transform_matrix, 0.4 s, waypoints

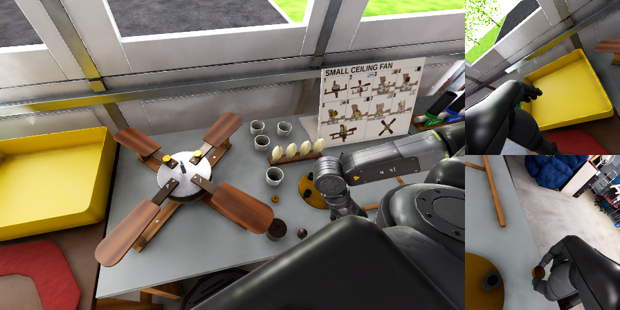R 95 -421 35, 0 0 -100, -89 -45 0, 8, tips 16 31 124, 16 64 125, 6 44 71, -10 40 62, -21 39 56. L 445 350 326, 0 0 -100, -100 0 0, 96, tips 15 12 123, 21 -106 124, 4 -106 125, -13 -107 122, -28 -104 102. Base. Head -28 52. Camera 59 -36 646, 54 -29 -79, -47 -88 0
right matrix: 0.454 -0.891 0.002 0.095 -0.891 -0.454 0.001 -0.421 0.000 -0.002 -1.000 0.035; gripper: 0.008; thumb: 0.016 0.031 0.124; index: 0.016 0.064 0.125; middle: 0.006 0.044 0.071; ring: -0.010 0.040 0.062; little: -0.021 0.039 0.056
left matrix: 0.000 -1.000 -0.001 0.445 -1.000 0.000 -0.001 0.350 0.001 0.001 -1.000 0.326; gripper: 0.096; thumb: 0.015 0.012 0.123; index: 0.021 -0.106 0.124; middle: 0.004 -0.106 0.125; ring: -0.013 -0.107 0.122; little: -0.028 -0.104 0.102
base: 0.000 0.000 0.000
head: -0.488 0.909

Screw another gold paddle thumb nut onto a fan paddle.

right matrix: 0.671 -0.742 0.001 0.158 -0.742 -0.671 -0.004 -0.409 0.004 0.002 -1.000 0.105; gripper: 0.000; thumb: 0.017 0.049 0.118; index: 0.018 0.045 0.118; middle: 0.006 0.044 0.067; ring: -0.010 0.040 0.058; little: -0.021 0.039 0.054
left matrix: 0.001 -1.000 -0.002 0.444 -1.000 -0.001 -0.002 0.351 0.002 0.002 -1.000 0.326
head: -0.486 0.907
